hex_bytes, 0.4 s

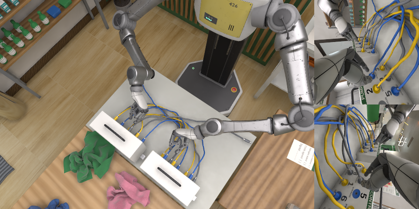R -210 1116 345, -56 58 -59, 72 -2 -70, 6, tips 16 35 134, 17 67 136, 7 49 68, -12 46 60. L -7 1116 190, -45 58 -68, 84 1 -55, 7, tips 16 -34 134, 17 -66 136, 7 -49 68, -11 -47 60. Base. Camera 1252, -7 93 35, 100 8 0

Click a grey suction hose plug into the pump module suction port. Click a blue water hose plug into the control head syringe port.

89E6C56DEAAD829A32E998008008008067F17FD8017EE87480D7E685F8CC9A06AC5EC83363EEB48008008008008008007F682186C801820863800800800
